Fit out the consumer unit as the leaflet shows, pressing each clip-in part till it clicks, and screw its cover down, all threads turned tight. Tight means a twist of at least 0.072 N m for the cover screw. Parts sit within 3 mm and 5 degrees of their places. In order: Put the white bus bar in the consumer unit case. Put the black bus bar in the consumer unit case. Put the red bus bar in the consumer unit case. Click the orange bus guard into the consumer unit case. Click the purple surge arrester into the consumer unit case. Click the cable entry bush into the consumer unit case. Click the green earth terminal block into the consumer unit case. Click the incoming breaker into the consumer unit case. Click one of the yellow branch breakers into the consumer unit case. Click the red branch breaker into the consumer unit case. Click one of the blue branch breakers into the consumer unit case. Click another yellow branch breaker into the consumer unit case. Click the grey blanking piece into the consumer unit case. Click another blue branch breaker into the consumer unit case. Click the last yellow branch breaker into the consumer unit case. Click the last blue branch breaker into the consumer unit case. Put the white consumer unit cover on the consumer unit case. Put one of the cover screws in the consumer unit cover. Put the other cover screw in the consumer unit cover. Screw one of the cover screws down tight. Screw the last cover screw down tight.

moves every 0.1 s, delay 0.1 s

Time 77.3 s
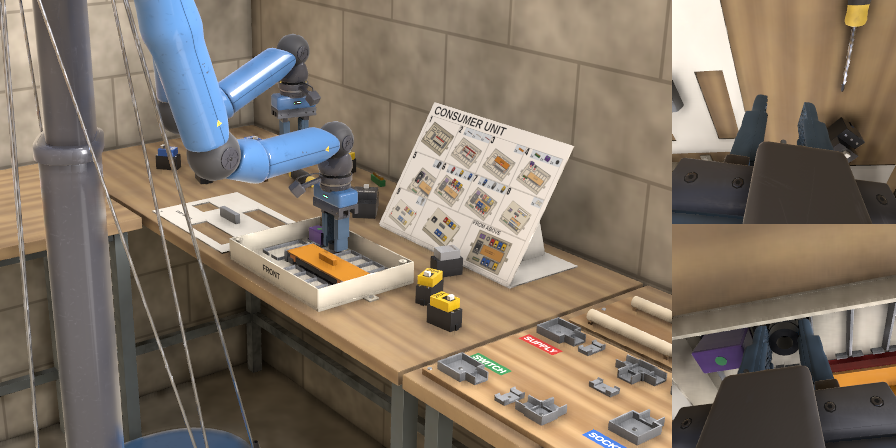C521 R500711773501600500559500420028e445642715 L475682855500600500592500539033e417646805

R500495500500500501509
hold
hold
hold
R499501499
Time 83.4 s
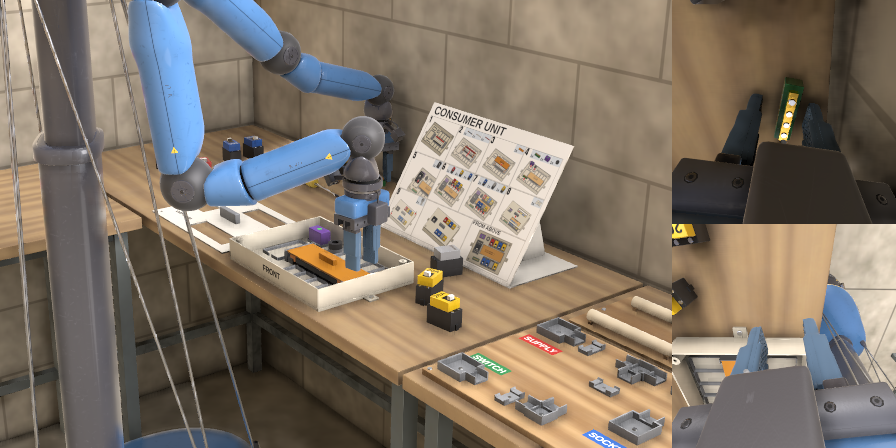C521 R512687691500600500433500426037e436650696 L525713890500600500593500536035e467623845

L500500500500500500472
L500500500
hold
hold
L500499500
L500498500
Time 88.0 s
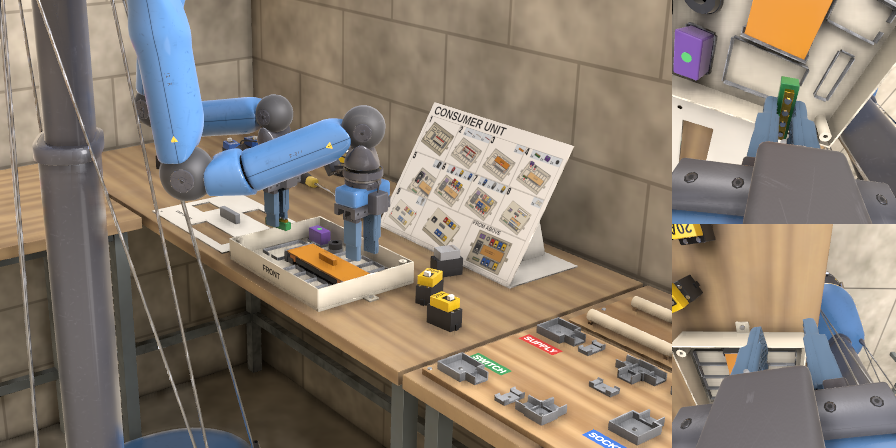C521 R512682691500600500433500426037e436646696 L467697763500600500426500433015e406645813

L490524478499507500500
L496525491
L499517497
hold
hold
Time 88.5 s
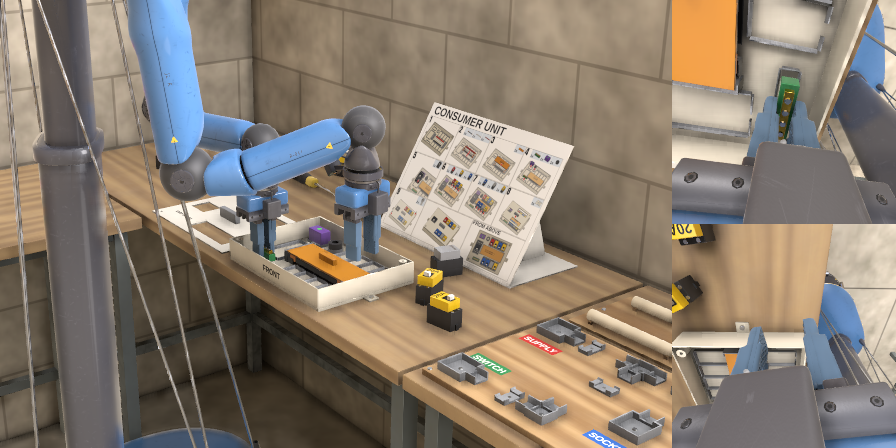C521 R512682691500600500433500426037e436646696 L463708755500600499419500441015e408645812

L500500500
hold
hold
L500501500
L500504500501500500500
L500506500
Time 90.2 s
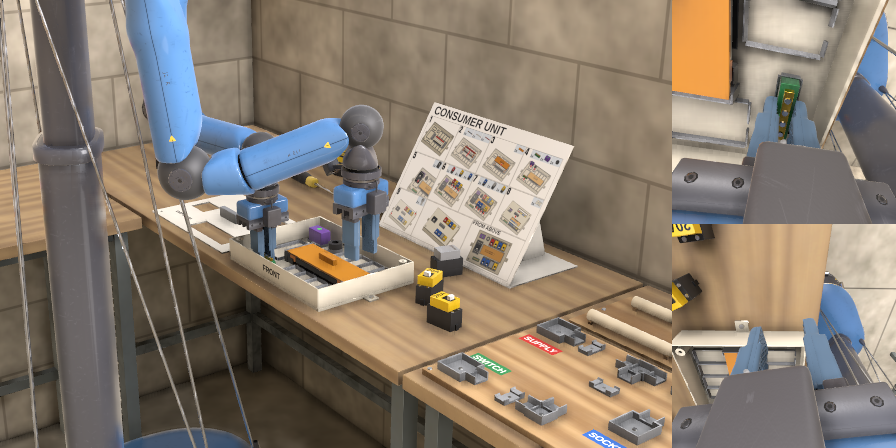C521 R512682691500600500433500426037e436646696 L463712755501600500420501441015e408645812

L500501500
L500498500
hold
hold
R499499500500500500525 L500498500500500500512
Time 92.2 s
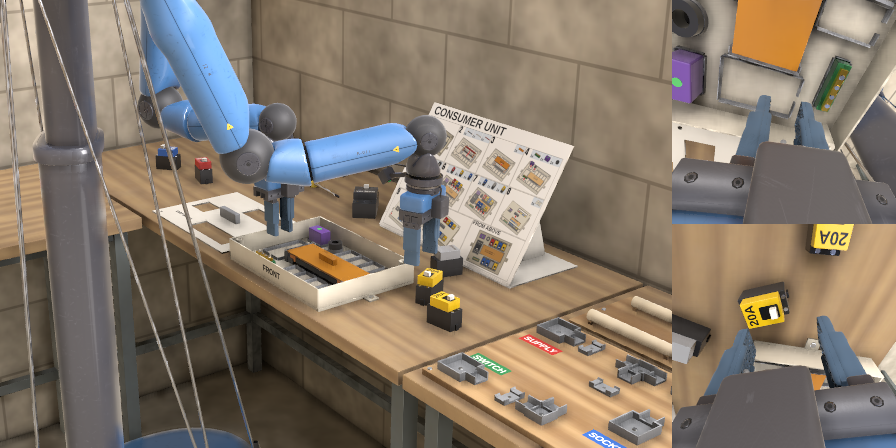C521 R541692712499600499449499414062e462639702 L471700766500600500426500432027e405645812

R499499499501500499500 L499500499
hold
hold
hold
R509503507500498500500 L515497522500494500535
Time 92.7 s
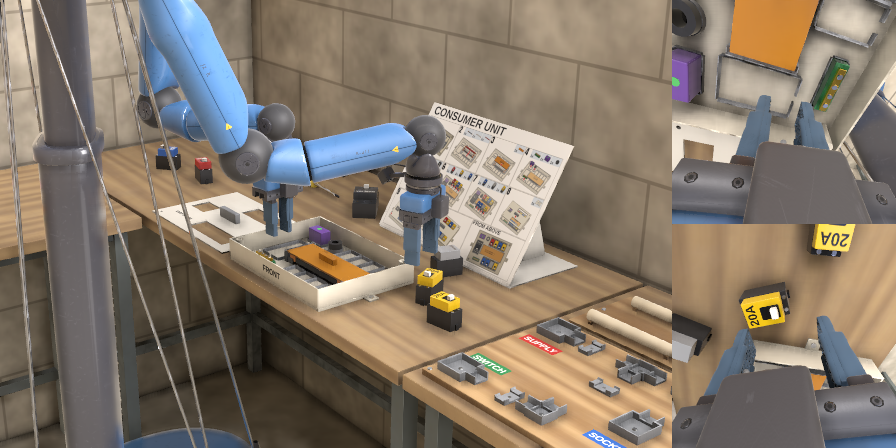C521 R540692712500600500449500414062e461639701 L471700766500600500426500432027e405645812

R516505512500497500500 L529495544500488500500
R512503509500498500500 L533495551500485501500
L534496551500485500500
L534495551501485500500
R499500500 L533495551501485500500
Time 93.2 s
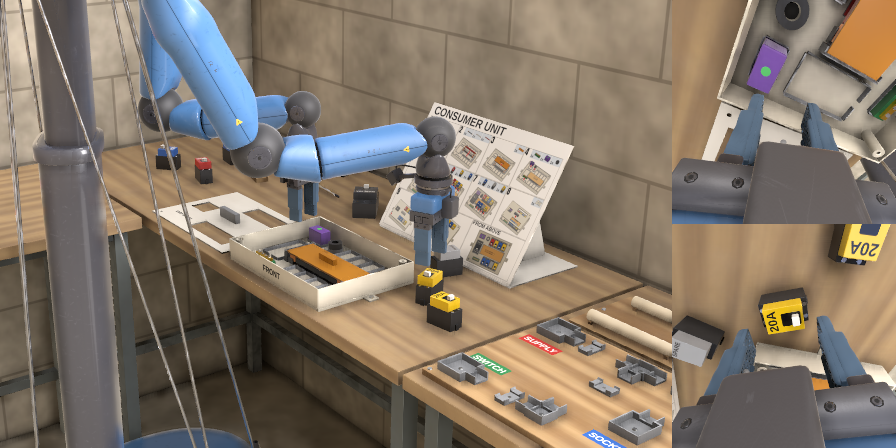C521 R545693716500600500451500413062e466637703 L486698790500600499444499417054e410646805

L534495551501485500500
L534495551501485500500
L534495552501485499500
L534495552501486499500
L534495550501486500500
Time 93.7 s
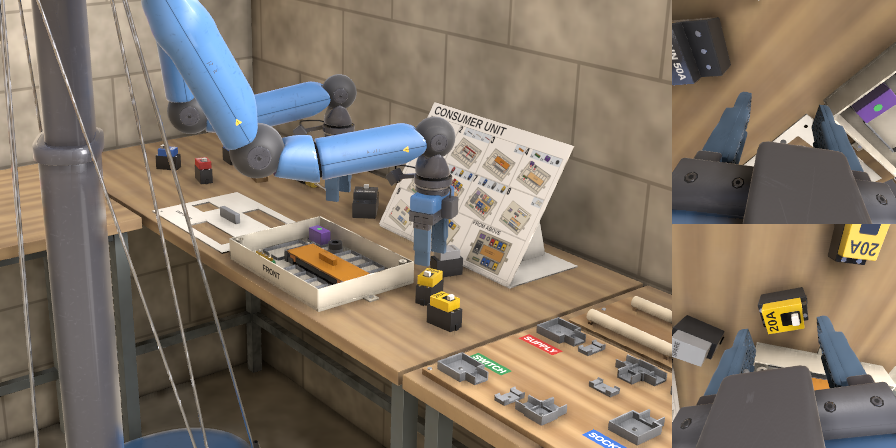C521 R545693716500600500451500413062e466637703 L505695818500600499470499405062e428645806

L531495546501486500500
L524496536501489500500
L516497524501493500500
L508498512
L502499504
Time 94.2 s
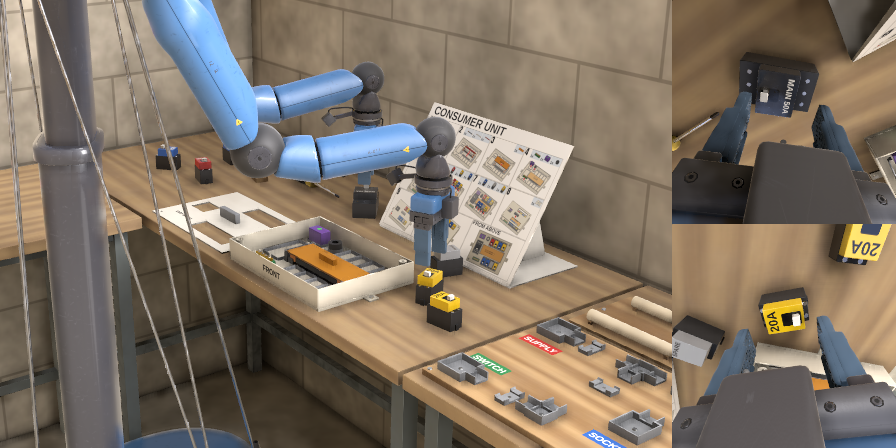C521 R545693716500600500451500413062e466637703 L518694838500600500489500401062e442642813

hold
hold
hold
hold
L498512500
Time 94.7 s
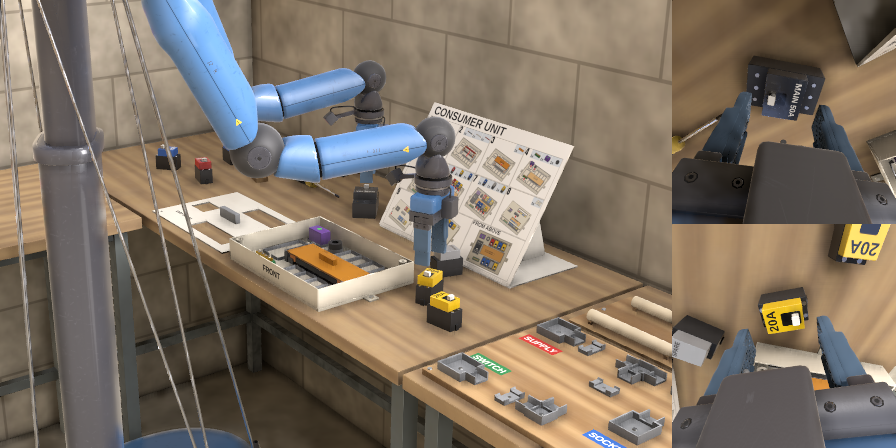C521 R545693716500600500451500413062e466637703 L518694838500600500489500401062e442642813

L497524500
L497525500
L499521500
L500512500
hold
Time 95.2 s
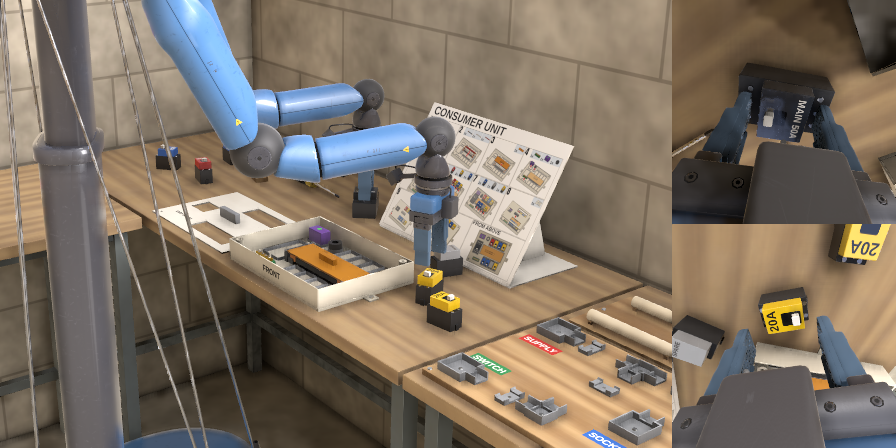C521 R545693716500600500451500413062e466637703 L517705838500600500489500401062e442642813

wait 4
L499499500
hold
hold
L500500500500500500460
L500500500500500500460
L500500500500500500460
hold
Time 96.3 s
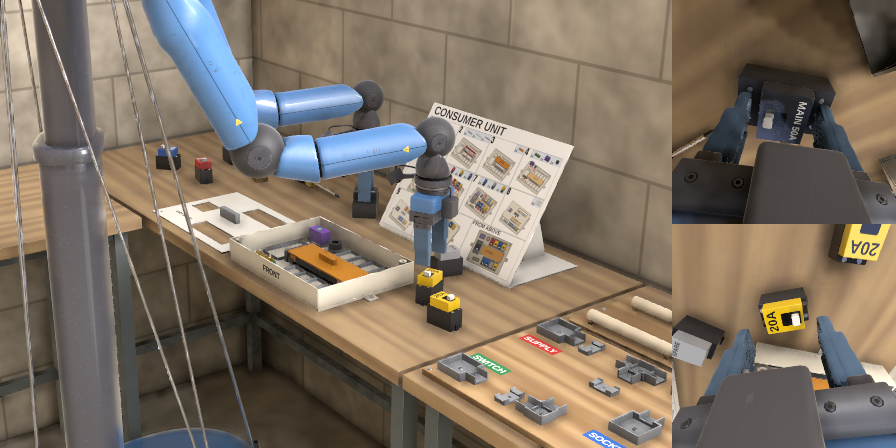C521 R545693716500600500451500413062e466637703 L517705838500600500489500401053e441642813

L500499500500500499460
L500499500500500499490
L500499500500500500490
L500498500500500500490
L500495499
L500483499
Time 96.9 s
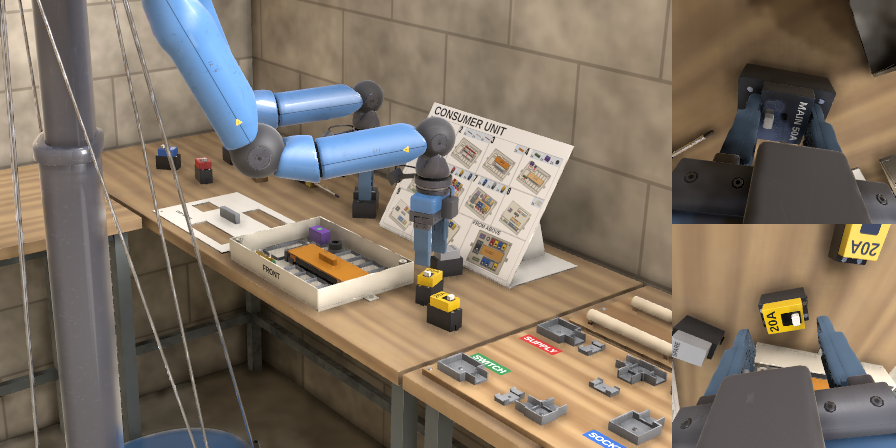C521 R545693716500600500451500413062e466637703 L517704838500600500489500401043e441642812

L498471497500498500500
L491464486500490500500
L482464474500479500500
L477475466500468500500
L475488461499459500500
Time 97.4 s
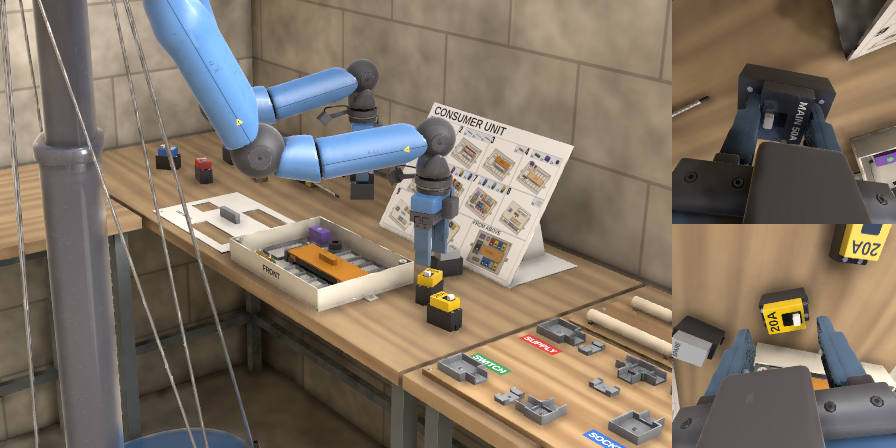C521 R545693716500600500451500413062e466637703 L512689830501600501512500401043e434644808

L475496460499456500500
L475499460500455500500
L474499460500455500500
L474499460499455500500
L474500461499456500500
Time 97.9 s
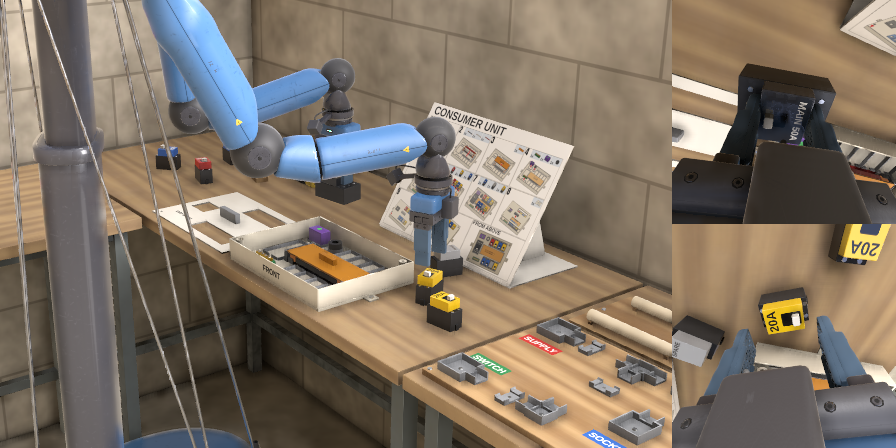C521 R545693716500600500451500413062e466637703 L498687808501600501582500443043e418646804

L474500460499456500500
L475500461499456500500
L476500462500457500500
L476503462500458500500
L476506462499459500500
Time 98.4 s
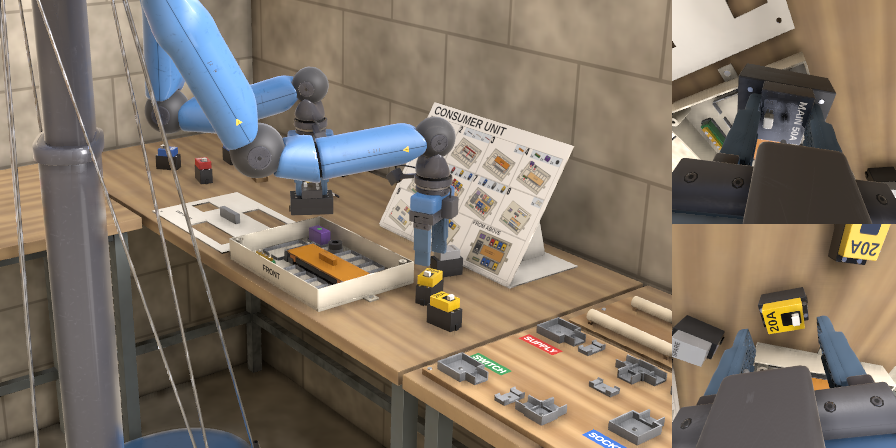C521 R545693716500600500451500413062e466637703 L484687786500600501597499524043e408646806

L479513467499469500500
L484520474499483500500
L489523484499493501500
L495523493
L499515498500500500500
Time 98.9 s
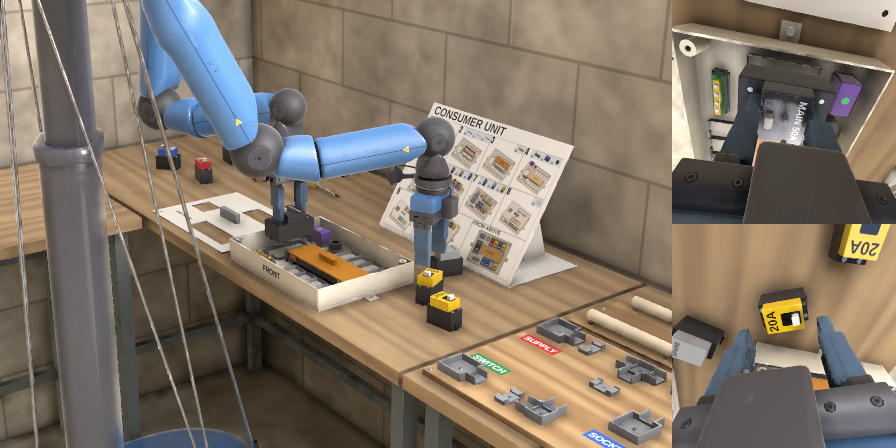C521 R545693716500600500451500413062e466637703 L475697772499600500580500559043e405645810

hold
hold
L501500501498500502500
L502502501497500503500
L501504500498500502500
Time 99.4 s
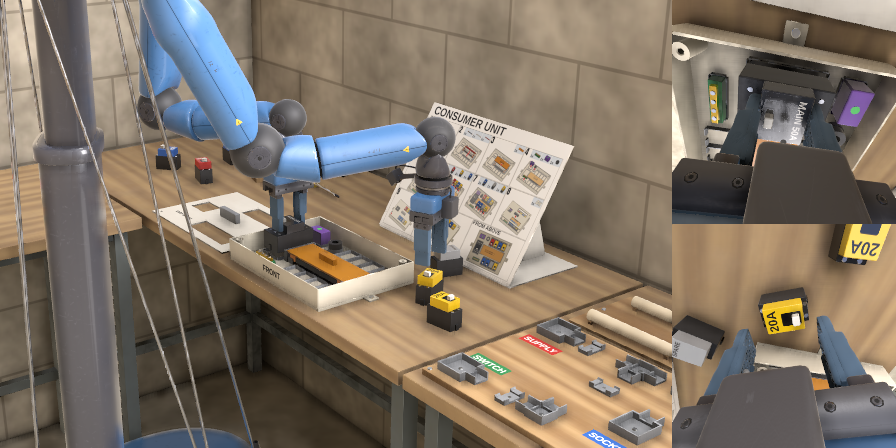C521 R545693716500600500451500413062e466637703 L476700772498600498580503559043e406645809

L500506500
L499506500501500499500
L499506499
L499507499502500498500
L499510500502500497500
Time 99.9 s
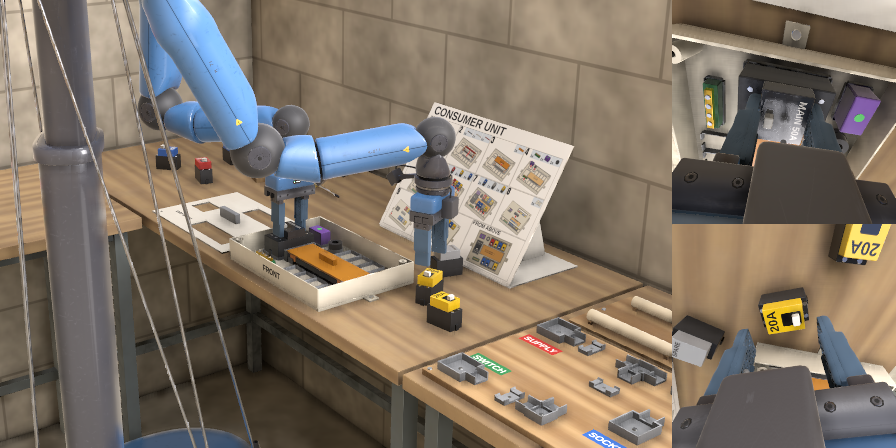C521 R545693716500600500451500413062e466637703 L476703772498600499580502560043e406645809

L499513500
L500516500
hold
hold
L500510500
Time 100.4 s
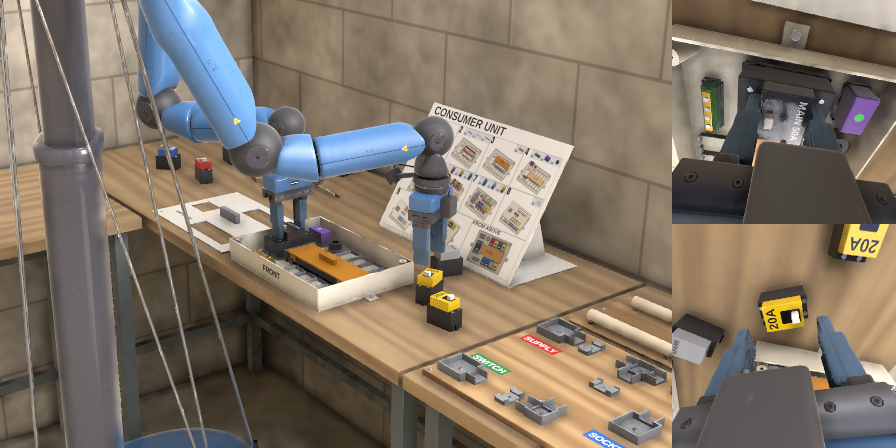C521 R544693716501600500451500413062e466637703 L475703772500600500580500560043e405645810

L500505500
L500500500
L500496499
hold
L500495499
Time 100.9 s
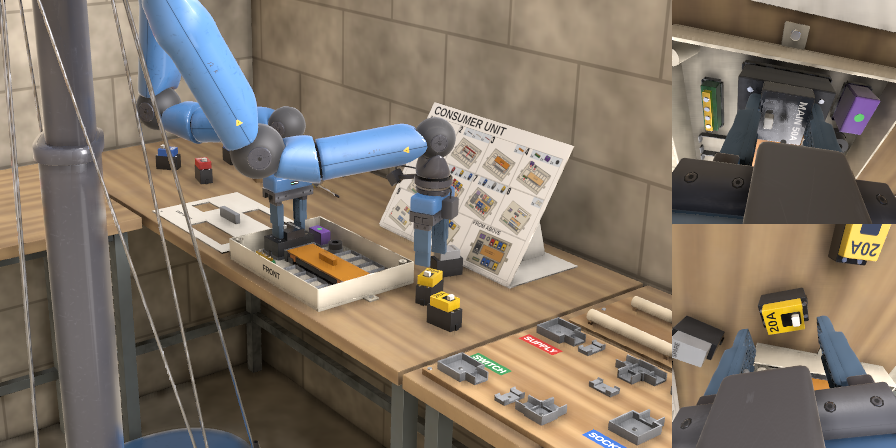C521 R545694716500600500451500413062e466637703 L475703772500600500580500560043e405645810

hold
hold
L500496499500500501519
hold
hold
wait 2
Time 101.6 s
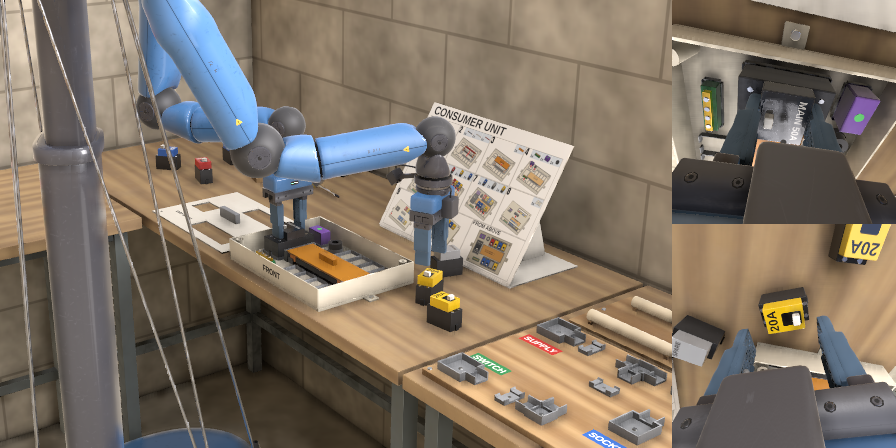C521 R545693716500600500451500413062e466637703 L476703772501600500580500559050e405645810

hold
R500502500 L499499501
R500512500 L499487502
R500522499 L500475506500501500500
R500525499 L502474525500508500500
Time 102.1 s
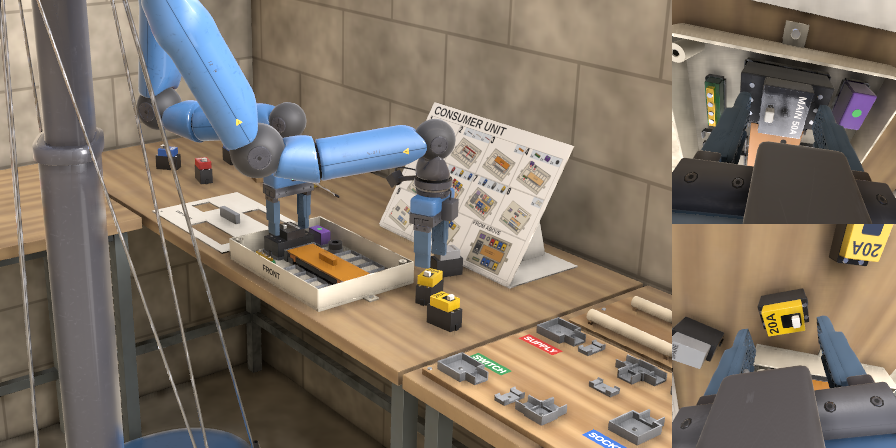C521 R545697716500600500451500413062e466637703 L476698773500600500581500559062e405645810

R500521500 L503479546501515500500
R500511500 L504488557501519500500
R499503501 L504496562500521500500
L504500563500521500500
R500500500 L505501563501522500500
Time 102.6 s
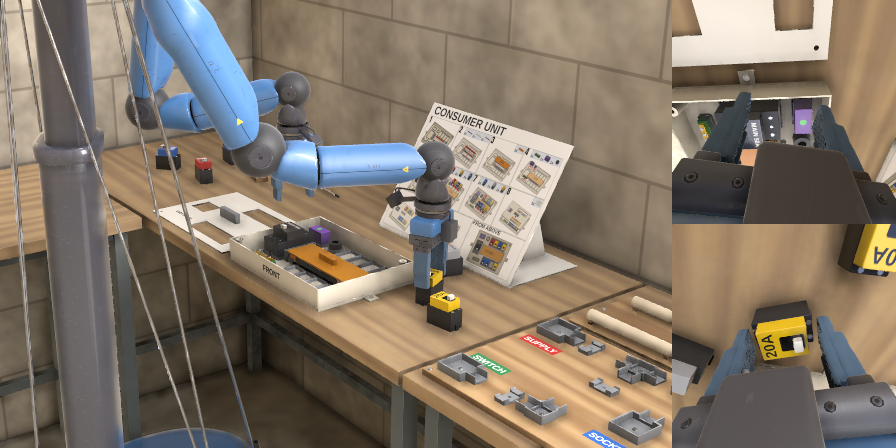C521 R545705716500600500451500413062e466637703 L477690800500600499595500531062e399644804

L506501564502522500500
L505501564501521500500
L504500563501521500500
L502500563501522500500
L492500562501522500500
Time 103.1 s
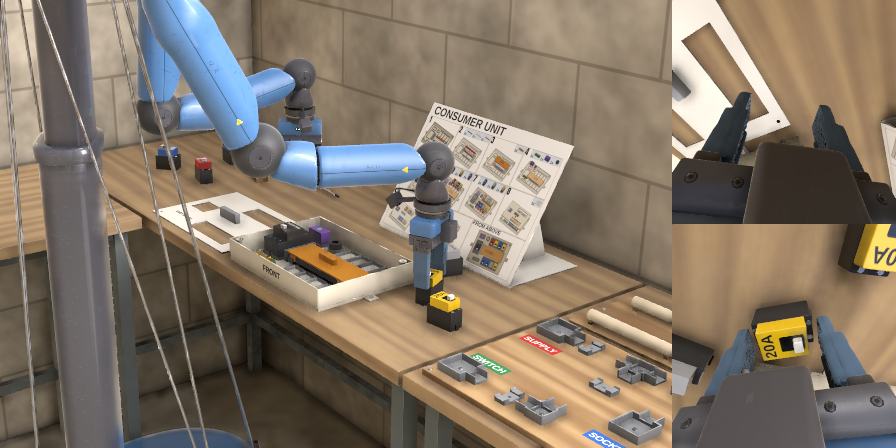C521 R545705715500600500451500413062e466637703 L480690835500600499600500491062e411646801

L480501559501522500500
L466501551502522500500
L455500543502521500500
L449500538501521501500
L448500536501522501500
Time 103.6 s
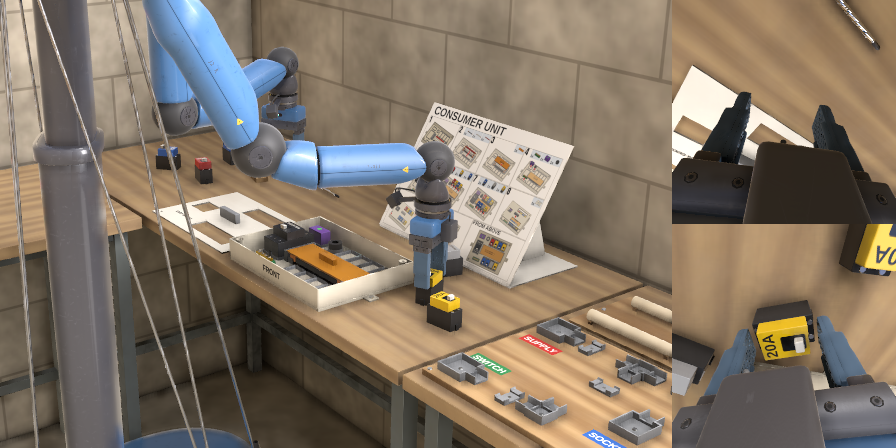C521 R545705716500600500451500413062e466637703 L463690863501600499588499452062e414646802

L448501536501522501500
L448501536501521501500
L447501536500521501500
L447501536500522501500
L448501535501521501500
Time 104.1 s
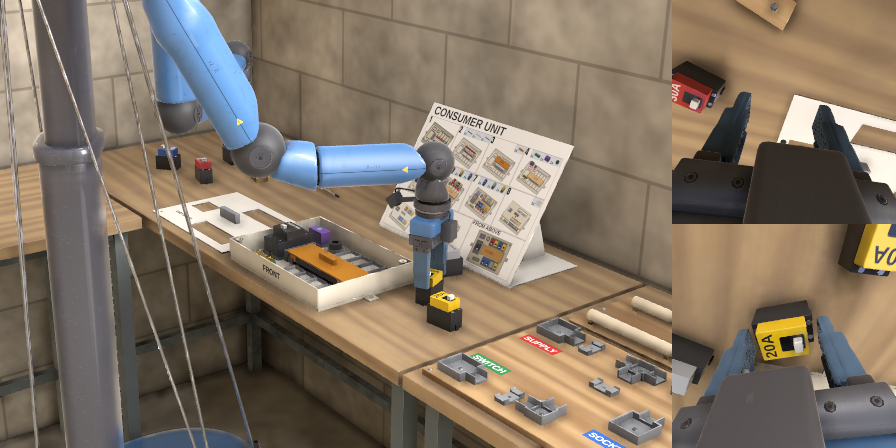C521 R545705715500600500451500413062e466637703 L434690883501600499561499420062e417646808

L452502532501520501500
L465506523500515501500
L480509513500509501500
L491507506501505501500
hold
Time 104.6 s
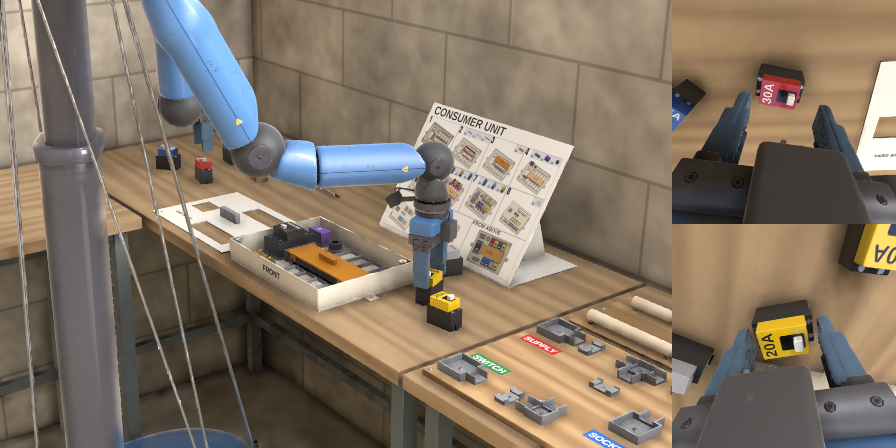C521 R545705716500600500451500413062e466637703 L415693895501600499536499407062e416645816

hold
hold
R500499500500500500460
R500499500500500500460
R500500500500500500460
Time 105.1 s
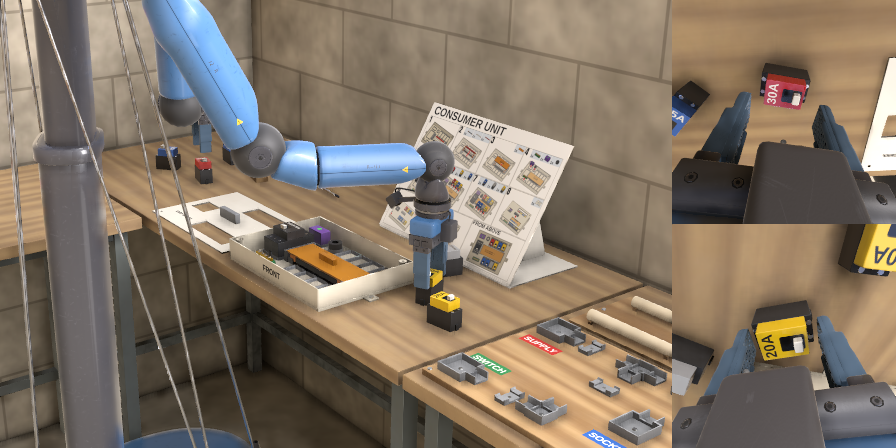C521 R545705715500600500451500413062e466637703 L415693895500600500536500407062e416645816

R500500500
R500500500500500500460
R500499500500500500490
R500499500500500500490
R500499500500500500490
R500496500
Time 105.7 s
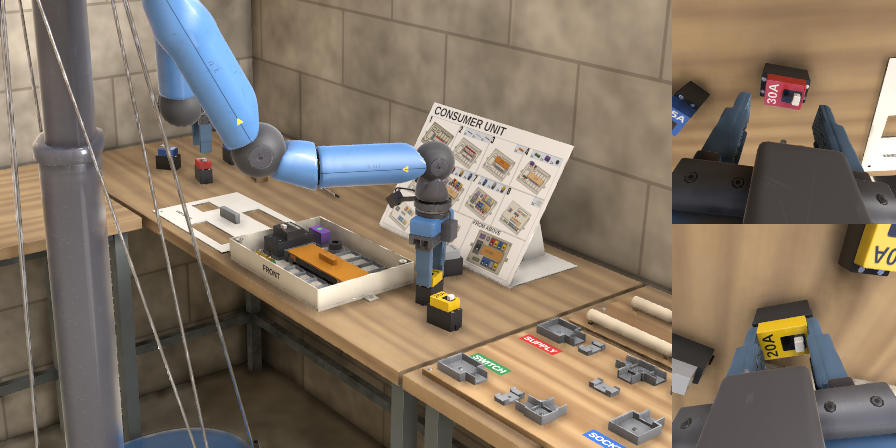C521 R545704715500600500451500413043e466637703 L415693895500600500536500407062e416645816

R500487500
R498478501
R492468507500503500500
R485463516500507500500
R474472527500514500500
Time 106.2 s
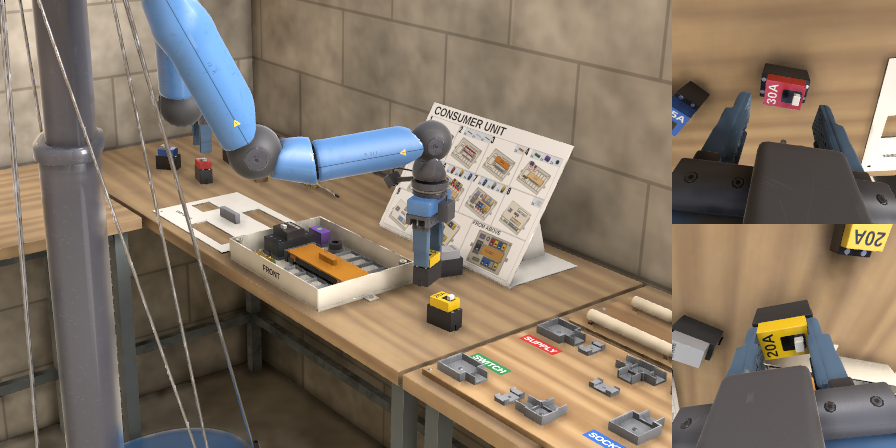C521 R542691719501600500447501415043e463638704 L415693895500600500536500407062e416645816

R464486536500520501500
R462499539500522501500
R465508536500521501500
R473516527500514500500
R482522518501506500500
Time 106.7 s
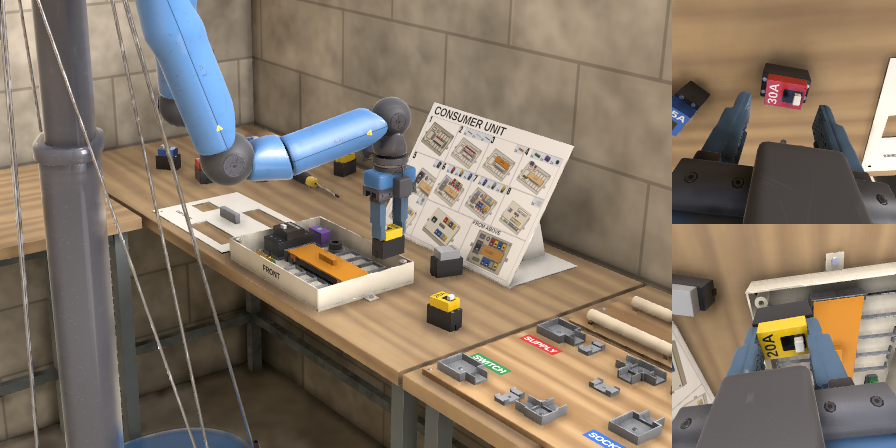C521 R523691737501600499421500439043e450642707 L415693895500600500536500407062e416645816

R491524509
R497520503
R500511500500500500500
R500503500
hold
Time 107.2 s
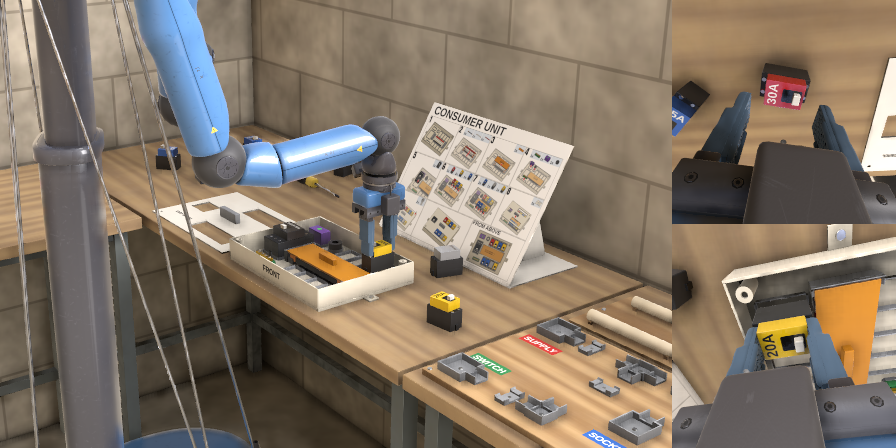C521 R521700740500600500420500440043e448643706 L415693895500600500536500407062e416645816

hold
R501501500498500502500
R502503501497500504500
R502504501498500503500
R501505500
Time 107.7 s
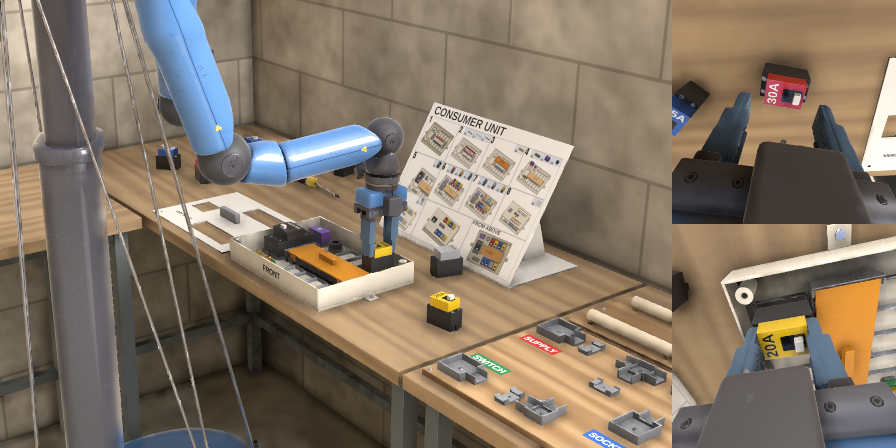C521 R522701740496600497420495440043e451642708 L415693895500600500536500407062e416645816

R500506500501500499500
R499506500501500498500
R498508499502500497500
R498511499503500497500
R499513500
